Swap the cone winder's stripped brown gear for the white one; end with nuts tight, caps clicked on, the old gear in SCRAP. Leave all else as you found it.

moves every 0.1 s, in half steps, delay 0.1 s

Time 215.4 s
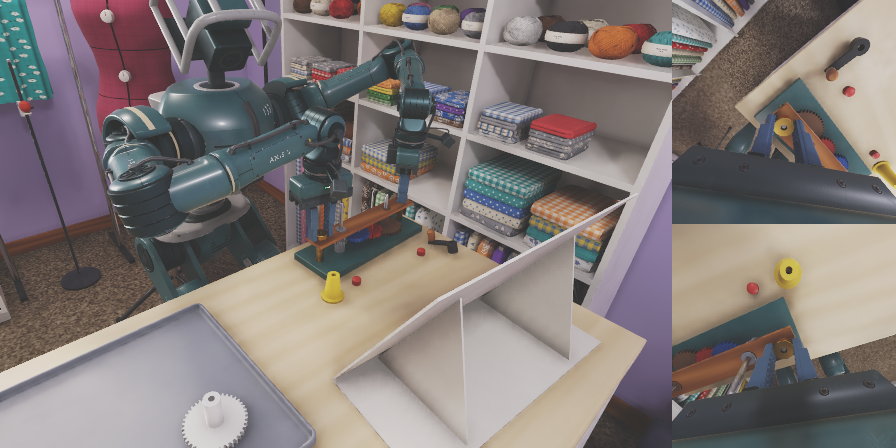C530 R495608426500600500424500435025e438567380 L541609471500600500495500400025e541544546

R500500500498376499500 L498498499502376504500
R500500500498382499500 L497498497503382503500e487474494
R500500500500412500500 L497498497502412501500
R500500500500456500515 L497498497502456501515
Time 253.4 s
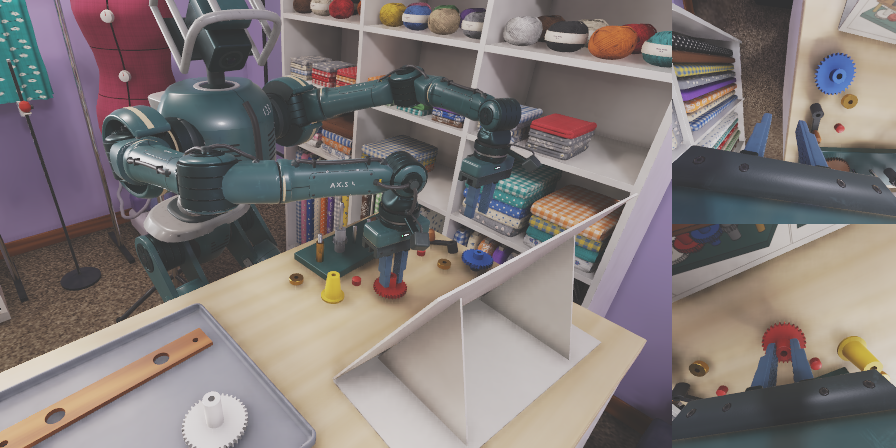C530 R529620408501600500413501451019e455565393 L579608454500600501417500445035e545556522

hold
hold
hold
hold
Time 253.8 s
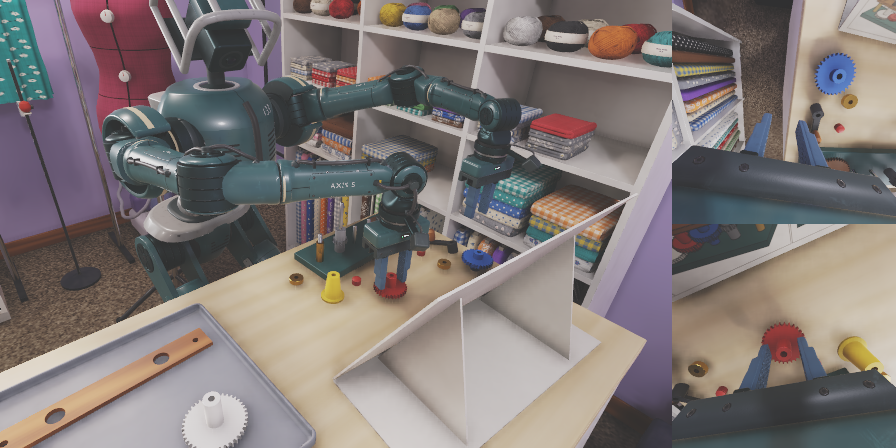C530 R529621408501600500413501451038e455565393 L579608454500600501417500445035e545556522

R500496500
R500482500
R500468503498500499503
R502454507495498496500
R502450517489496494500
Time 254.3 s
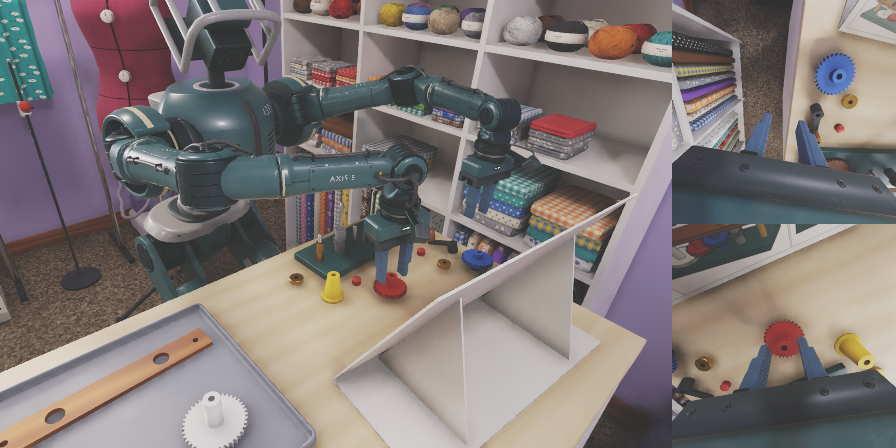C530 R529616408502600499413501451041e455564393 L579608454500600501417500445035e545556522

R503448544479492488500
R504454571472490484500e504446527
R505460585467488480500
R505466588468488479500
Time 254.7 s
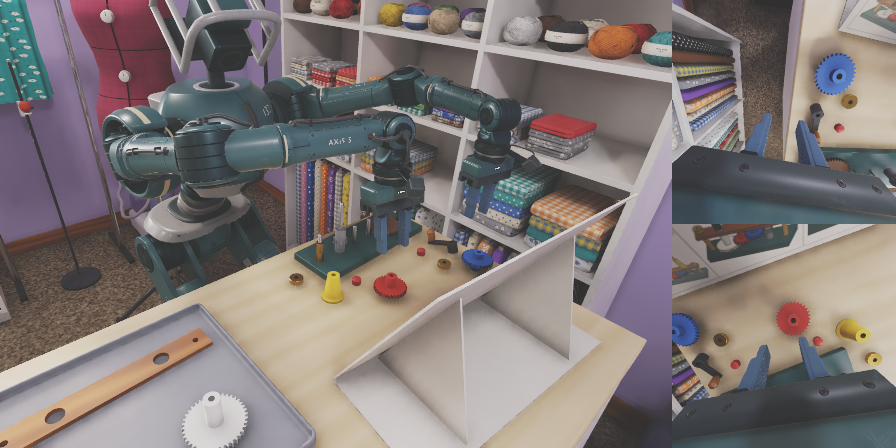C530 R530606419512598483416501446041e455555396 L579608454500600501417500445035e545556522

R504472592468488479500
R505474595468486476500
R506476596468486476500
R507478594471488476500e526462576
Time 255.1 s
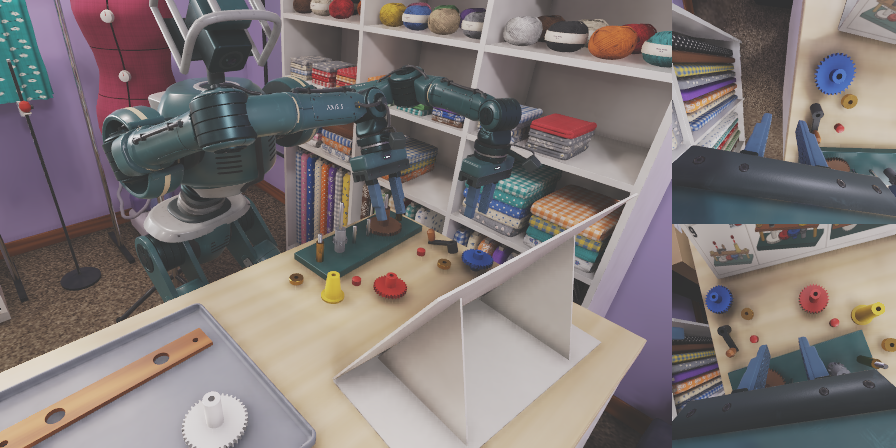C530 R531600438530588463422501438041e459546406 L579608454500600501417500445035e545556522

R507482592472488477500
R505488582475488480500
R503494559483492483500
R502500535489494488500
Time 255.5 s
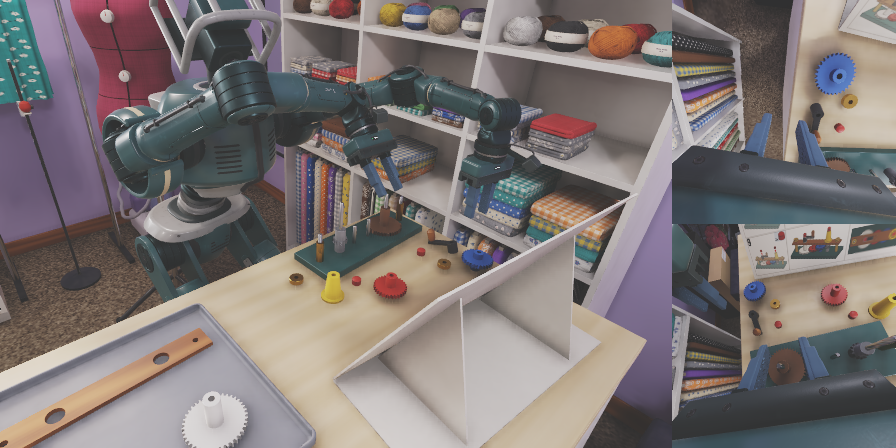C530 R532596456547573451427500432041e464540422 L579608454500600501417500445035e545556522

R501500514
hold
R500500500
hold
R500504500
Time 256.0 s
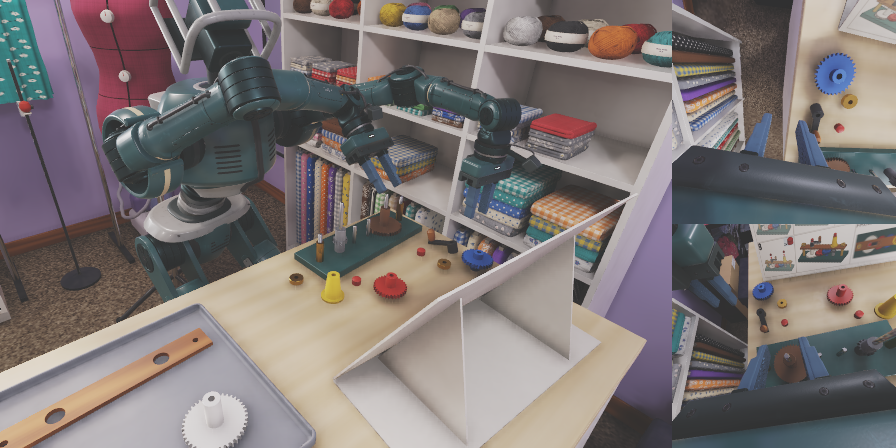C530 R532596459550570449428501430041e465539427 L579608454500600501417500445035e545556522

R502516501
R502532501
R502550501
R500562500
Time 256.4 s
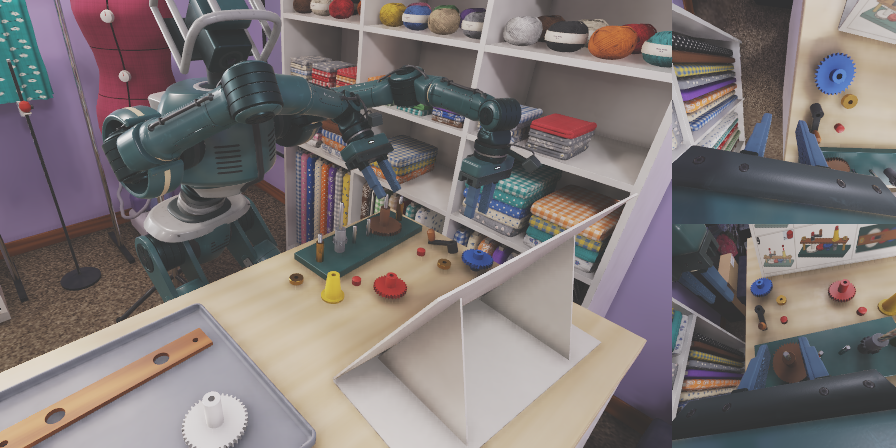C530 R532601459550570449428501430041e466541427 L579608454500600501417500445035e545556522

R499564502e515524507
R500554500
R500534500
R500518500
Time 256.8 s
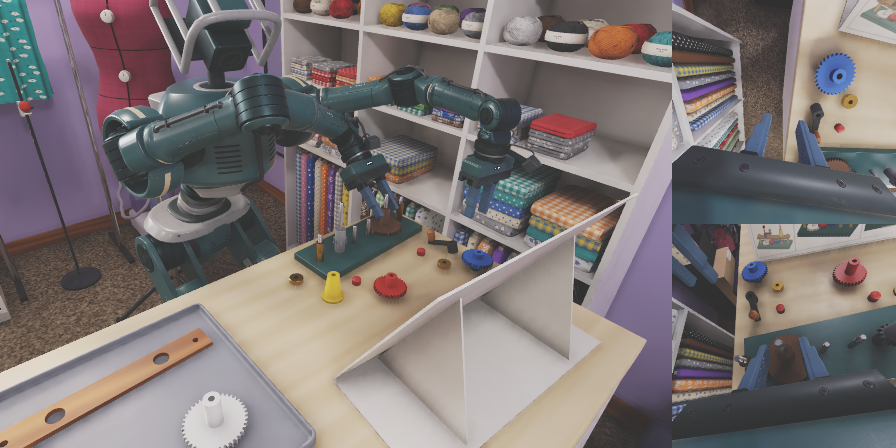C530 R532613459550570449428501430041e469546428 L579608454500600501417500445035e545556522

hold
hold
R500500500499500502460
hold
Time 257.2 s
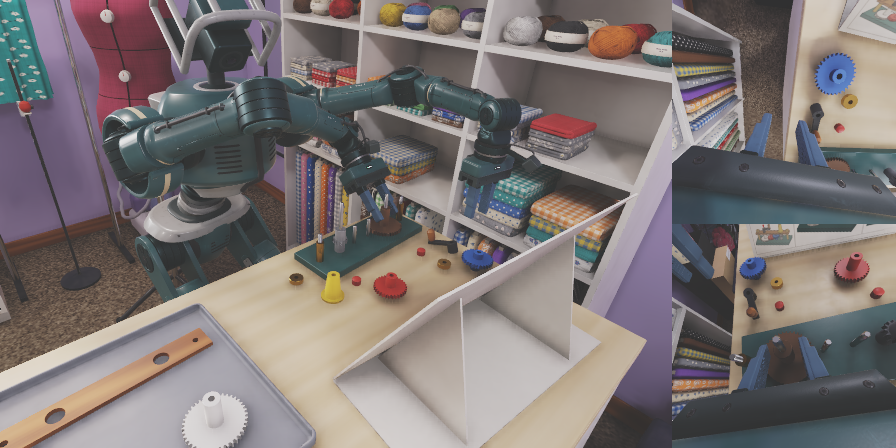C530 R532614459550570449428501430041e470547428 L579608454500600501417500445035e545556522

hold
hold
hold
hold
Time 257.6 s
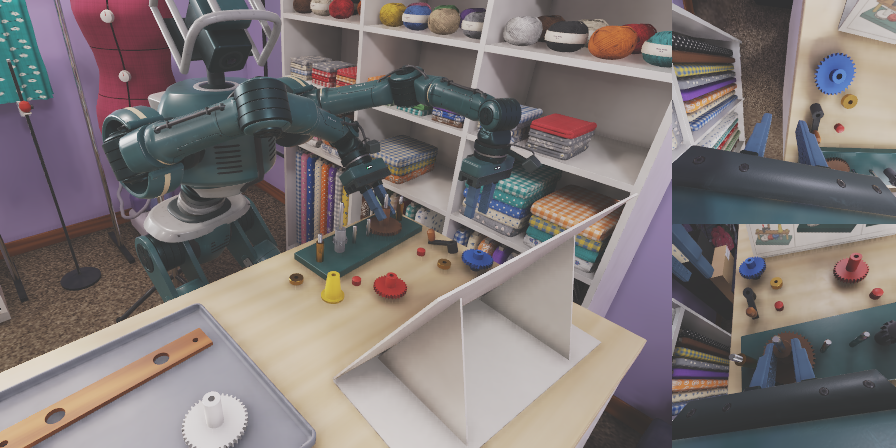C530 R532614459550570449428500430021e470547428 L579608454500600501417500445035e545556522

R500498500
R500488500
R500470500
R500450500
R500432500
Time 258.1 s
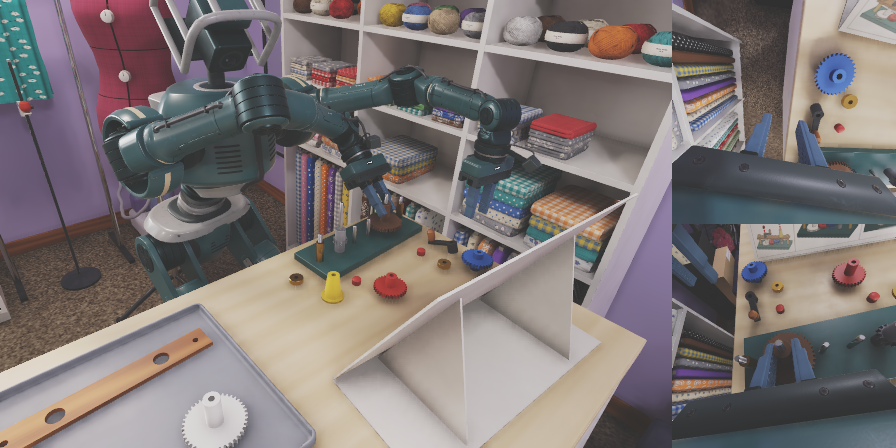C530 R532610459550570449428500430021e469546428 L579608454500600501417500445035e545556522

R500422500
R502420501e478464498
R500428497e478466498
R498436493500498500500e478470492
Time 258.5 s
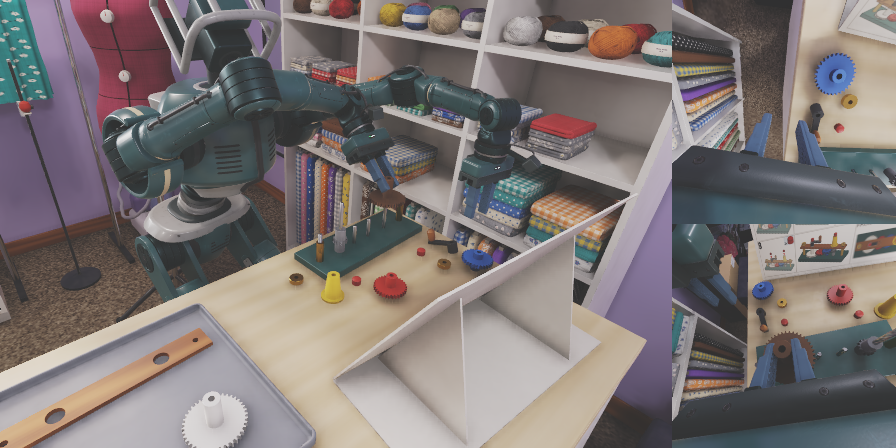C530 R532595459550570449428500430021e465539427 L579608454500600501417500445035e545556522

R487450469500494500500
R474464437500492500500
R463476413501490498500
R458488403500488500500
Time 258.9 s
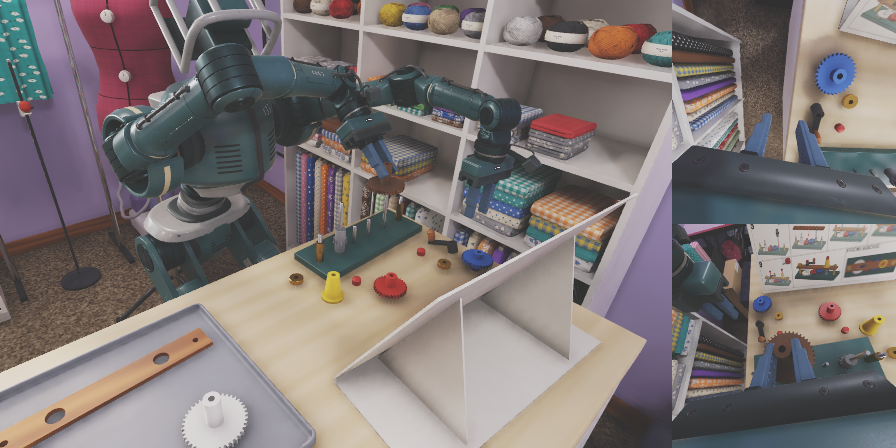C530 R529585451552570451431500427021e459534420 L579608454500600501417500445035e545556522

R456496399500486500500e421502401
R456500396500488503500e414508406
R455502395500488503500e408518411
R455504398500488500500e404528418
